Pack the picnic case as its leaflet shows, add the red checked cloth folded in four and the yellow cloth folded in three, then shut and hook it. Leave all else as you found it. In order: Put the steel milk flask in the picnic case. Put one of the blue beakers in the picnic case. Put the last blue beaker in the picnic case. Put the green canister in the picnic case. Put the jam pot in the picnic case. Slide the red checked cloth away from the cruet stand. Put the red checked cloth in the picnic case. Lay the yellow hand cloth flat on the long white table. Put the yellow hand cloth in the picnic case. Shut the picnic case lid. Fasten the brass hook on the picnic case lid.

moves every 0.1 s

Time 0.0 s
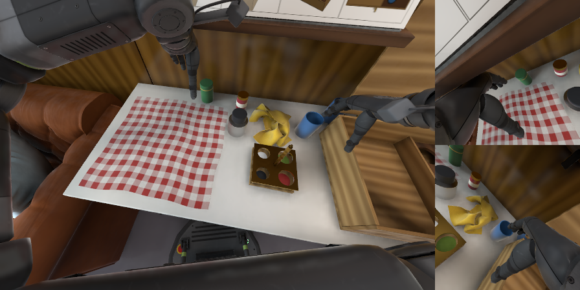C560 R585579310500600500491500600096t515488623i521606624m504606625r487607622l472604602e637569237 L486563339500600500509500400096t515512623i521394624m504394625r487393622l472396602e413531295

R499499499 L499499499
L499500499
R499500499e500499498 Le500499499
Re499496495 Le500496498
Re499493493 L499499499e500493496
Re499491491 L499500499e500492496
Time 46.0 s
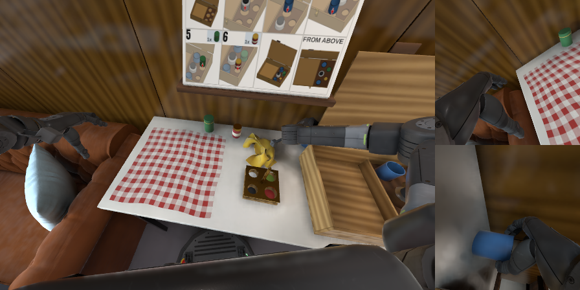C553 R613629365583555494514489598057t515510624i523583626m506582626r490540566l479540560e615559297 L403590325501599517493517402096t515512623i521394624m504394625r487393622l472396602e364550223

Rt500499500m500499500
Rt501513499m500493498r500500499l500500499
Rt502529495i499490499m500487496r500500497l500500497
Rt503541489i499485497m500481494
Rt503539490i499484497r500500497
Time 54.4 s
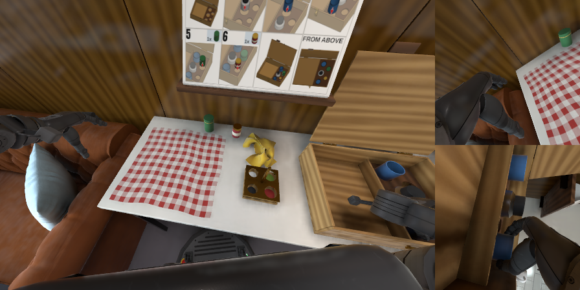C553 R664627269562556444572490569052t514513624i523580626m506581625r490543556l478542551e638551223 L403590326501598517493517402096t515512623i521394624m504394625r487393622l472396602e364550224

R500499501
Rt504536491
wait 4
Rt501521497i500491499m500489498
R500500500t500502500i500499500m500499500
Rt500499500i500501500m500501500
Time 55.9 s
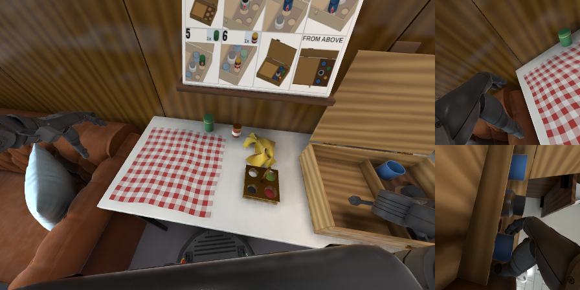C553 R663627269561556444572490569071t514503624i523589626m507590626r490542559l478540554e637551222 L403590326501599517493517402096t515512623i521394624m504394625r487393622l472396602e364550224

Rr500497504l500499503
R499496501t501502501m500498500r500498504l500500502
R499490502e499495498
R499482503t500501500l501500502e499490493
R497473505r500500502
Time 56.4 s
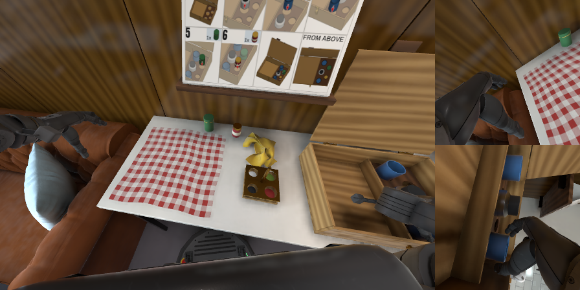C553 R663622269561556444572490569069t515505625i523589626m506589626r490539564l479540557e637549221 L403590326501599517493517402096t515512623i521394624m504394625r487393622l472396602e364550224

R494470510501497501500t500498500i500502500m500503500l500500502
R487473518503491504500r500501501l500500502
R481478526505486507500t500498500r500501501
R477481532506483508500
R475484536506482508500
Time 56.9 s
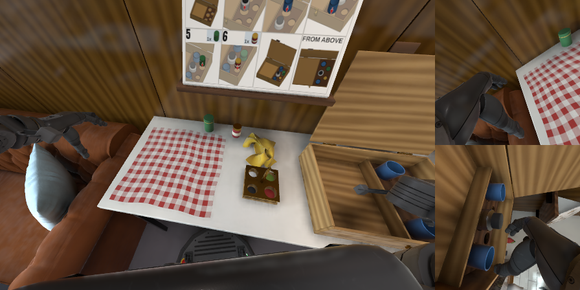C552 R656611281565565460558491581074t515503625i523591626m507592626r490540566l478540559e635547214 L403590326501599517493517402096t515512623i521394624m504394625r487393622l472396602e364550224

R475486537507482508500
R475486536507482509500e497504494
R475486535507482509500e497506493
R474487534506482509500
R472489533507482508500
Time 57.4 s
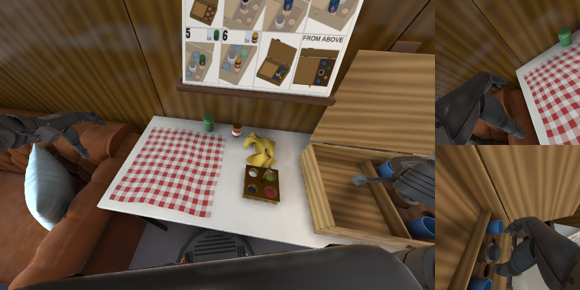C553 R643605298563577487534489594074t515503625i523591626m507592626r490540566l478540559e634548212 L403590326501599517493517402096t515512623i521394624m504394625r487393622l472396602e364550224

R469490533506483508500
R463492534505484506500
R456494534503486504500
R451497533502487503500
R449499530502487503500
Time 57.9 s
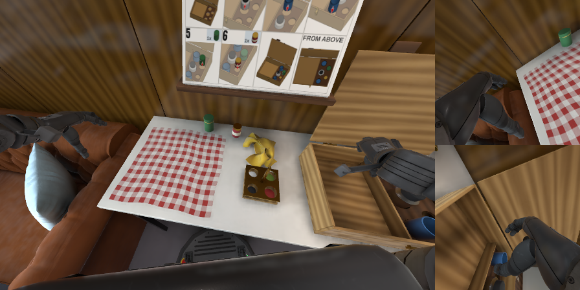C553 R623603315557582507511484598074t515503625i523591626m507592626r490540566l478540559e637549222 L403590326501599517493517402096t515512623i521394624m504394625r487393622l472396602e364550224

R448500529502487503500
R449499528502488502500
R448499529502488503500
R448499529502487503500
R448500529502487503500
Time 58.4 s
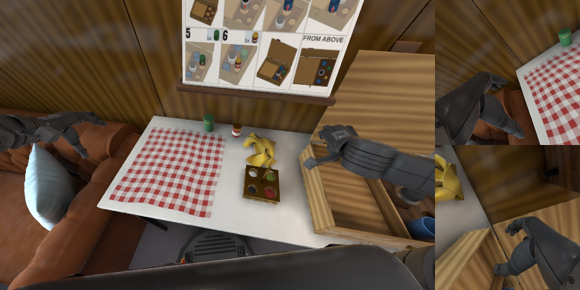C553 R598603328550584521490481598074t515503625i523591626m507592626r490540566l478540559e639551246 L403590325501599517493517402096t515512623i521394624m504394625r487393622l472396602e364550224

R449500529502487502500
R448501528502488502500e489502554
R448502526502488502500e484502553
R447502525502488501500e479501554
R446504523502487499500
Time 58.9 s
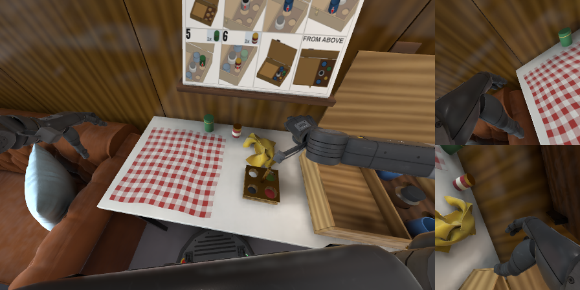C553 R572604342543584533471478593074t515503625i523591626m507592626r490540566l478540559e633553272 L403590325501599517493517402096t515512623i521394624m504394625r487393622l472396602e364550224

R445504522502487498500
R446506521502487498500
R446506521502488498500e467506545
R446506521502488498500e465504542
R445506521502488498500e463504539
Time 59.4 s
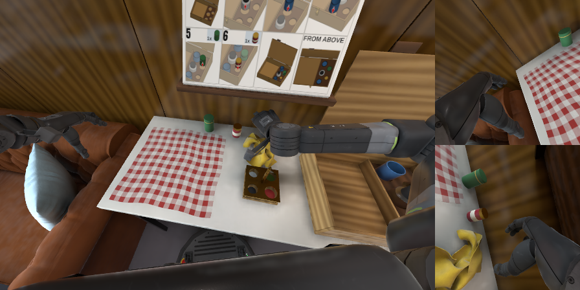C553 R546606352538581544452477585074t515503625i523591626m507592626r490540566l478540559e618555295 L403590325501599517493517402096t515512623i521394624m504394625r487393622l472396602e365550223

R446507521502488498500e463507534
R446508521502488498500e461507531
R448510521502488498500e462507527
R448511522502488499500e462506524
R449512523501488499500e461507521
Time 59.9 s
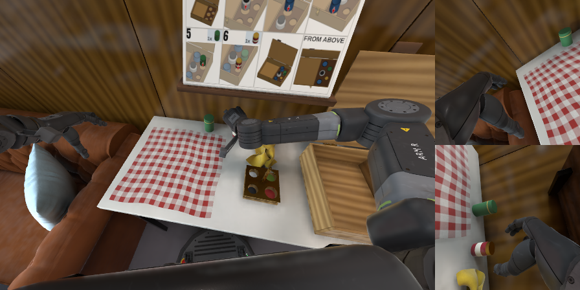C553 R519611363532579553436477573074t515503625i523591626m507592626r490540566l478540559e599558310 L403590325501599517493517402096t515512623i521394624m504394625r487393622l472396602e365550223

R449513524501488499500e462508518
R454512522501489499500e464506515
R464510517501491499500
R477506511500494500500
R490502505500497500500
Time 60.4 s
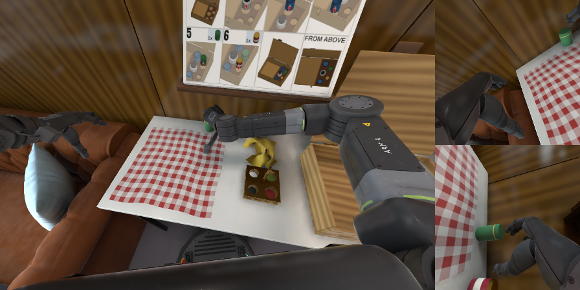C553 R501616372525578557425478563074t515503625i523591626m507592626r490540566l478540559e583561316 L404590325502599517493517402096t515512623i521394624m504394625r487393622l472396602e365550223

R498500501
hold
hold
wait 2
R502499499
R503499498
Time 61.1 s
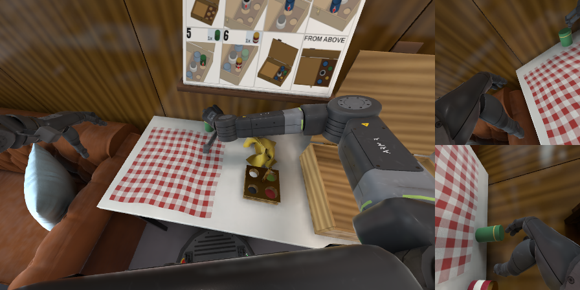C553 R500616372525578558425478562074t515503625i523591626m507592626r490540566l478540559e582561316 L404590325502599517493517402096t515512623i521394624m504394625r487393622l472396602e365550223

R503499498
hold
hold
hold
Re502507498
Re504519495
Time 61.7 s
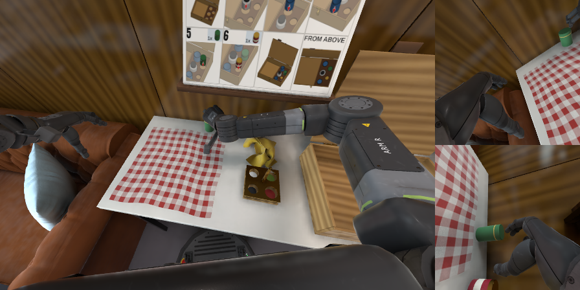C553 R501616371525578558425478562074t515503625i523591626m507592626r490540566l478540559e583562316 L404590325502599517493517402096t515512623i521394624m504394625r487393622l472396602e365550223

Re506529492
Re504532491
Re503532490
Re501532489
hold
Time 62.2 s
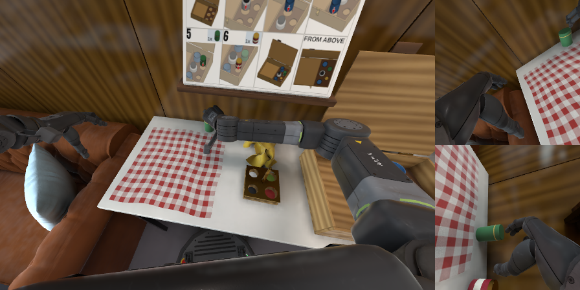C553 R501617372525578558425478562074t515503625i523591626m507592626r490540566l478540559e584577312 L404590325502599517493517402096t515512623i521394624m504394625r487393622l472396602e365550223

Re500512496
hold
hold
hold
R496500504
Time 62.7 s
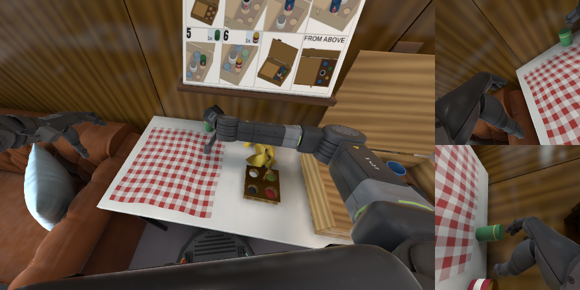C553 R501616372525578558425478562074t515503625i523591626m507592626r490540566l478540559e584579311 L404590325502599517493517402096t515512623i521394624m504394625r487393622l472396602e365550223

R491502509499499500500
R485503517498498500500
R481505522498498499500
R480507525498498499500
R483510524498497499500
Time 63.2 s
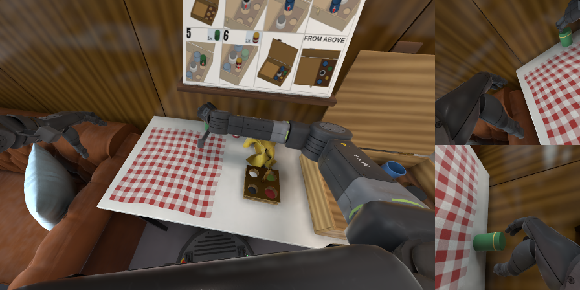C553 R493619380525579556423481561074t515503625i523591626m507592626r490540566l478540559e575579314 L404590325502599517493517402096t515512623i521394624m504394625r487393622l472396602e365550223

R490511520498498500500
R496511515
R501512511
R503512510
R504511508
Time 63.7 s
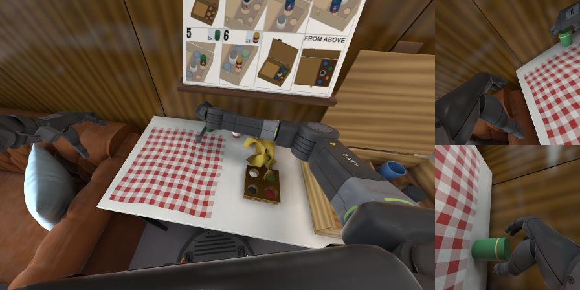C553 R491625387524580555422482560074t515503625i523591626m507592626r490540566l478540559e570580314 L404590325502599517493517402096t515512623i521394624m504394625r487393622l472396602e365550223

R504508506
hold
R502501500
hold
Rt500505500i500496500m500495500
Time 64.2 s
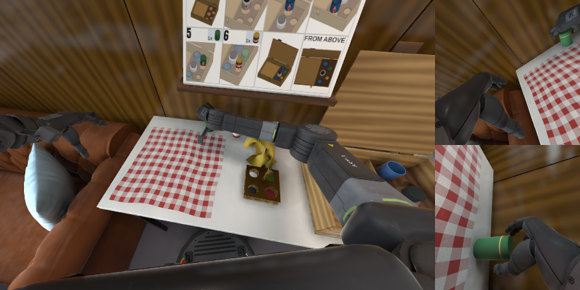C553 R492627389524580555422482560074t515503625i523591626m507592626r490540566l478540559e569581314 L404590325502599517493517402096t515512623i521394624m504394625r487393622l472396602e365550223

Rt500510500i500490500m500489500
Rt500511500i500490500m500488500
Rt500510500i500490500m500488500
Rt500510500i500489500m500488500
Rt500509500i500490500m500494500
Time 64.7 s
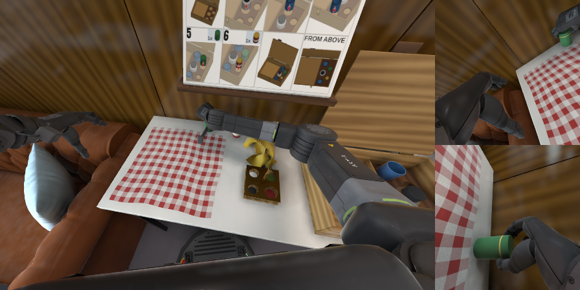C553 R492627389524580555422482560047t515514625i524576626m507576626r490540566l478540559e570581314 L404590325502599517493517402096t515512623i521394624m504394625r487393622l472396602e365550223

Rt501512498i500495499m500494498r500500499
Rt502528493i499490497m499488495r500500497l500500498
R501499500t504540488i498484496m499482493l501500497
Rt504538489i498483496r500500497
Rt504540487i498478495m500478493r500500497l501501498
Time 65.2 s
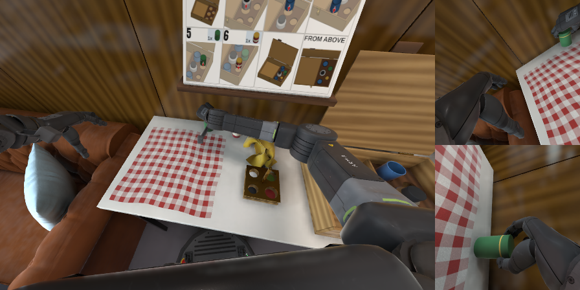C553 R492627389524580555422482560045t515516624i524576625m506576625r490540563l479540556e569581314 L404590325502599517493517402096t515512623i521394624m504394625r487393622l472396602e365550223

Rr500500497l500500498
R501497499r500500497l500500498
R501493499e501494502
R501490499i498480495r500501497l500501498
R501488500
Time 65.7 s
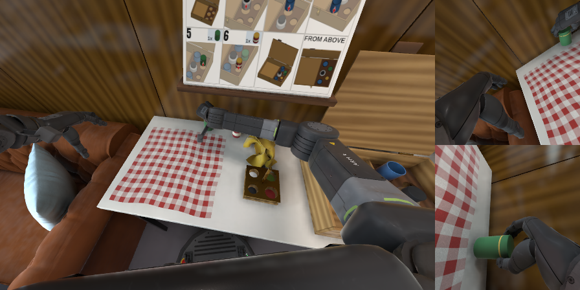C553 R491625389524580555422482560044t515516625i524575625m507575625r490541559l479541553e570580314 L404590325502599517493517402096t515512623i521394624m504394625r487393622l472396602e365550223

R501490499t503539487m498480493r500501498l500501498
Rt503538488i497481496r500501498l500501498
hold
Rt503537489m500481494r499501499
hold
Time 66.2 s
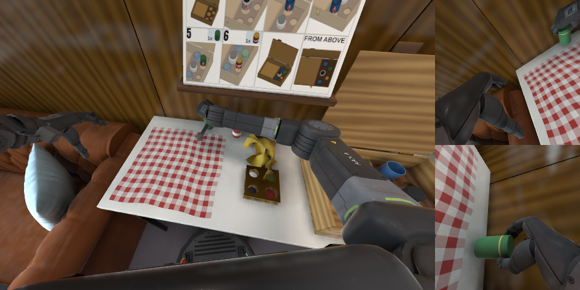C553 R492623389524580555422482560044t515516625i523576625m506575625r490542556l478542551e570579315 L404590325502599517493517402096t515512623i521394624m504394625r487393622l472396602e365550223

R502498498
R508496491500502500500
R516492482500505500500
R526488470499509500500
R534484462499512500500e529498493
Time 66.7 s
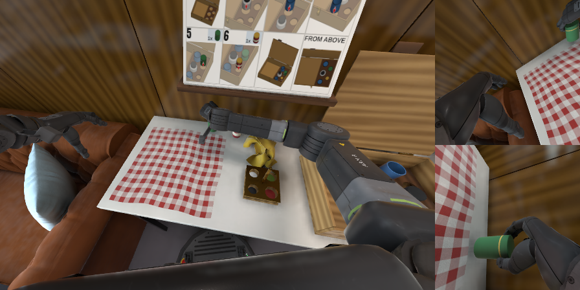C553 R498621381528580552427482566044t515516625i523576625m506575625r490542556l478542551e576579313 L404590325502599517493517402096t515512623i521394624m504394625r487393622l472396602e365550223

R538482457498513500500
R540482456498513500500
R541483457498513499500i498481496r500501499
R543484459499514499500
R546485464499515498500e526495490
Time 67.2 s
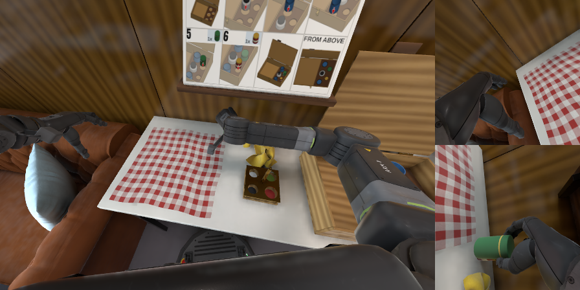C553 R518613361539581544443483581044t515516625i523576625m506575625r490543556l478542551e590579309 L404590325502599517493517402096t515512623i521394624m504394625r487393622l472396602e365550223

R550486468500515497500e526493489
R552486472501515495500e527491488
R553487474501515495500e527492486
R554487475501515495500
R554488475500515496500
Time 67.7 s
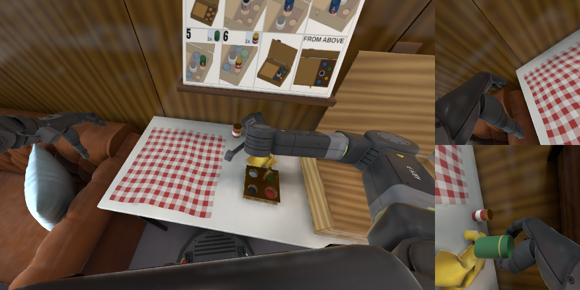C553 R543607348553578534463485592044t515516625i523576625m506575625r490543556l478542551e604575302 L403590325502599517493517402096t515512623i521394624m504394625r487393622l472396602e365550223

R554487476500515496500
R555487476500514496500
R555486477500514497500
R556486478500515499500e533482470
R556485479500515500500
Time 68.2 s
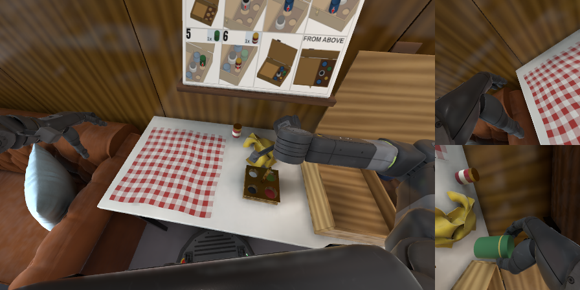C553 R569600336562576521485485598044t515516625i523576625m506575625r490543556l478542551e619570289 L403590325502599517493517402096t515512623i521394624m504394625r487393622l472396602e365550223

R556485480500515499500
R557487482500514499500
R558490483500514499500
R559494485500513500500
R559496487500512500500
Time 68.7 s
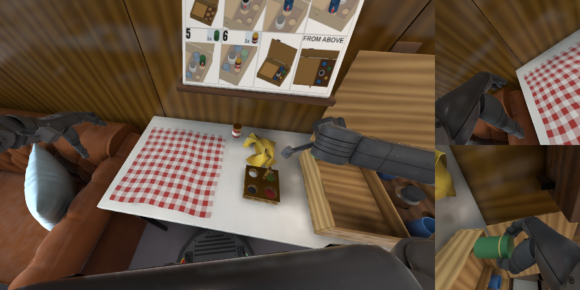C553 R597596327566575506507485599044t515516625i523576625m506575625r490543556l478542551e634559268 L403590325502599517493517402096t515512623i521394624m504394625r487393622l472396602e364550224

R560497487500510501500
R560497487500508501500
R560497486501507502500
R559498485501506503500e502470440
R560497485501506503500
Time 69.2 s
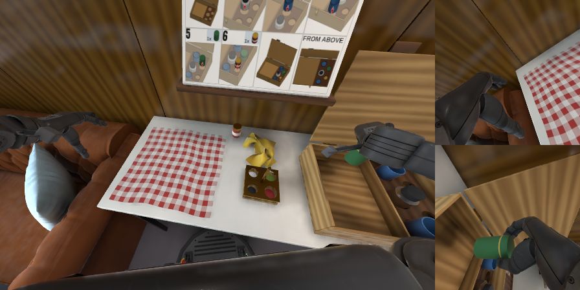C553 R626595320563577499520485597044t515516625i523576625m506575625r490543556l478542551e639544240 L403590325502599517493517402096t515512623i521394624m504394625r487393622l472396602e364550224

R559497485501505503500
R559497485501505503500
R559497485502505503500
R559499486502505503500e491489470
R559501486501504503500t502536489i499482496m499482494
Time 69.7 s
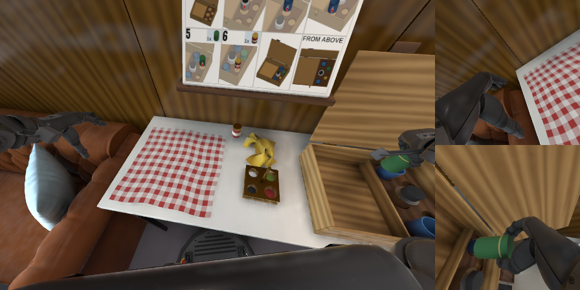C553 R655594313559580495529484594044t515516625i523576625m506575625r490543556l478542551e635535220 L403590325501598517493517402096t515512623i521394624m504394625r487393622l472396602e364550224

R558505486500499502500
R557509485499493501500
R557513484499489501500
R555516485499489501500
R544522488500491501500
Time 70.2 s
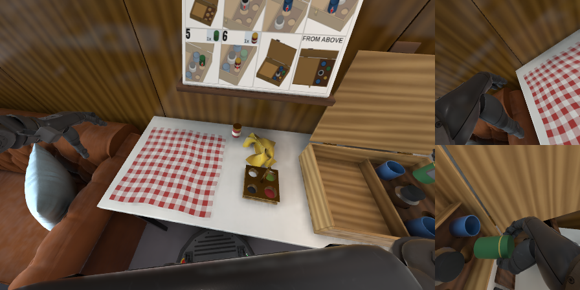C553 R682600305557582501519486597044t515516625i524575625m506575625r490543556l478542551e632530213 L403590326501598517493517402096t515512623i521394624m504394625r487393622l472396602e364550224

R531527492500493500500
R516530496
R507529499
R500523501
R499516501
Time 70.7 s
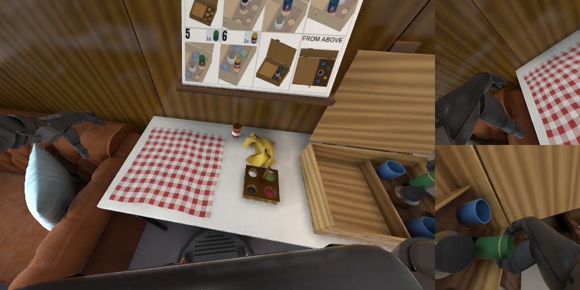C553 R688614303557582504514486598044t515516625i524575625m506575625r490543556l478542551e634537215 L403590326501599517493517402096t515512623i521394624m504394625r487393622l472396602e364550224

R499509501
hold
hold
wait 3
R498498501
R497498502
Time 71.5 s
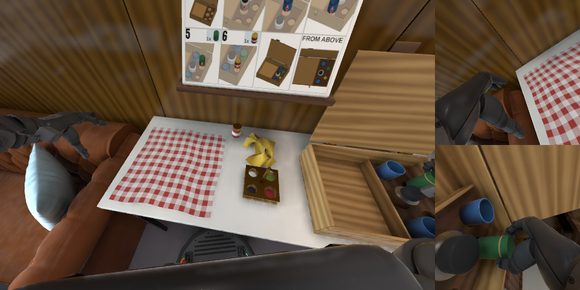C553 R688615304557582503514486598044t515516625i524575625m506575625r490543556l478542551e635539215 L403590326501599517493517402096t515512623i521394624m504394625r487393622l472396602e364550224

hold
R498499501500499500500
R499499501
hold
hold
R500501501
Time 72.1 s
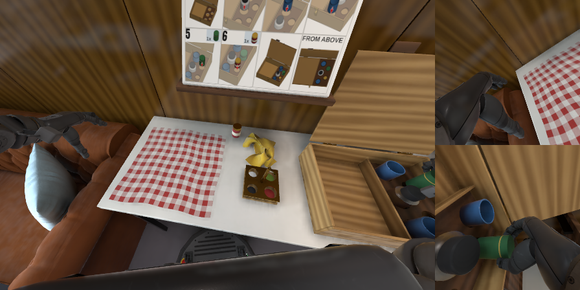C553 R688615304557582504513486598044t515516625i524575625m506575625r490543556l478542551e635539215 L403590326501599517493517402096t515512623i521394624m504394625r487393622l472396602e364550224

R500503501
R501505501
R501505501
R501505501
R500505501
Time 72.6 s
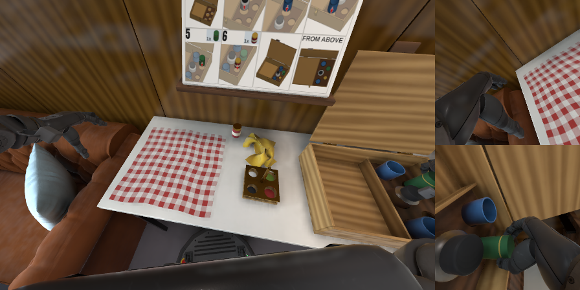C553 R689618304557582504513486598044t515516625i524575625m506575625r490543556l478542551e635541216 L403590326501599517493517402096t515512623i521394624m504394625r487393622l472396602e364550224

R499505501
R499505501
R499506500
R500505501
R499505501
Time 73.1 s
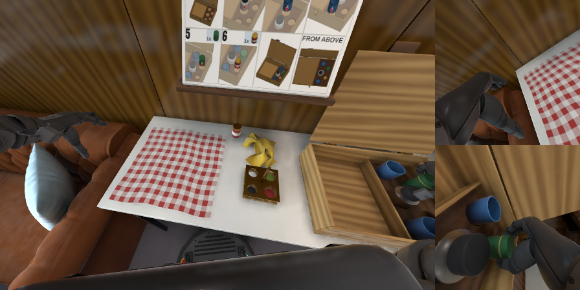C553 R689621304557582504513486598044t515516625i524575625m506575625r490543556l478542551e635543216 L403590326501599517493517402096t515512623i521394624m504394625r487393622l472396602e364550224

R499505501
R499505501
R499506500
R499505501
R499505501
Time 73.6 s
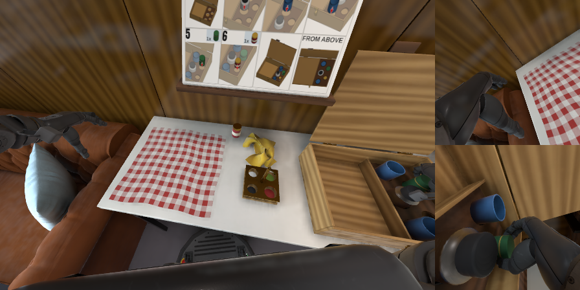C553 R689624304557582504513486598044t515516625i524575625m506575625r490543556l478542551e636546216 L403590326501599517493517402096t515512623i521394624m504394625r487393622l472396602e364550224

R499505501
R499505501
hold
hold
R500499501t503537489i498481496m501482495
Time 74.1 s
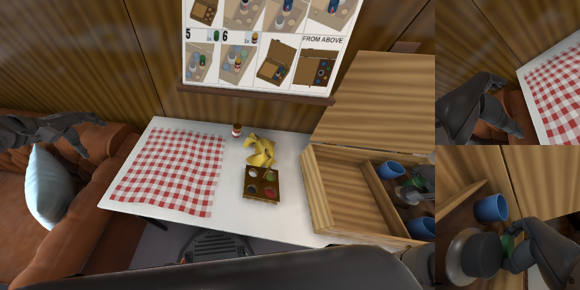C553 R689626304557582504513486598044t514516624i524575625m506575625r490543556l478542551e636547217 L403590326501598517493517402096t515512623i521394624m504394625r487393622l472396602e364550224

hold
hold
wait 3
Rt502521496i498489498m499490497
Rt500502500i500499500m500499500
Rt500499500i500501500m500501500
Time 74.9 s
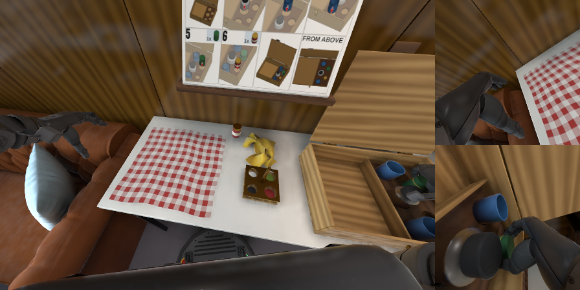C553 R689626304557582504513486598046t514515625i524576625m507576626r490543556l478542551e636547217 L403590326501599517493517402096t515512623i521394624m504394625r487393622l472396602e364550224

Rt500499500i500502500m501502500
Rt500499500i500502500m500502500
R499499501t500498500i500502500m500502500
Rt500493499i500507500m500507500r500499502l500499501
Ri500507500m499507500r500498506l500499503
Rt501497500r500499504l500499503
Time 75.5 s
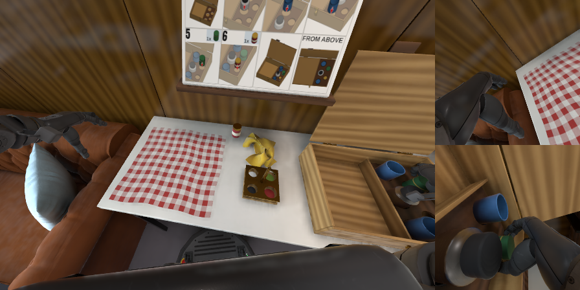C553 R689626304557582504513486598060t514508624i524583626m507583626r490541558l478541552e636547217 L403590326501599517493517402096t515512623i521394624m504394625r487393622l472396602e364550224

Rr500498504l501498506
R499496501r500499505l501499503
R499490501t500501500l500500503
R498481501t500501500r500501503l500500502
R496472502r500500502
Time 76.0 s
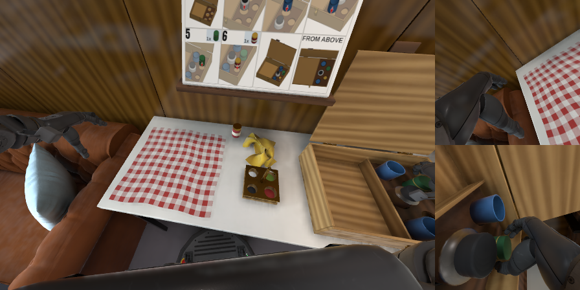C553 R689623304557582504513486598062t515508624i524585626m506585626r490540565l478540558e635544216 L403590326501599517493517402096t515512623i521394624m504394625r487393622l472396602e364550224

R486467504t500499500i500501500m500501500
R470468507500502500500r500500501l501500501
R454472510500503500500
R446476512500504501500
R443479513500503501500
